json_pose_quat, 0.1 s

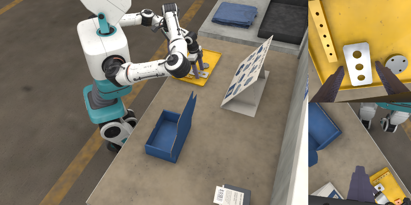R 349 -149 323, 0 0 -100, 0 100 0, 0. L 596 -13 19, 19 -18 -96, 71 70 1, 78. Base. Camera -59 -1197 1187, 18 66 -73, 94 -34 -7
{"right": {"position": [0.349, -0.149, 0.323], "rotation": [0.001, 0.001, 1.000, -0.001], "gripper": 0.000}, "left": {"position": [0.596, -0.013, 0.019], "rotation": [0.123, 0.384, 0.914, -0.049], "gripper": 0.078}, "base": [0.000, 0.000, 0.000]}

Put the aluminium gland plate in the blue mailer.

{"left": {"gripper": 0.038}}
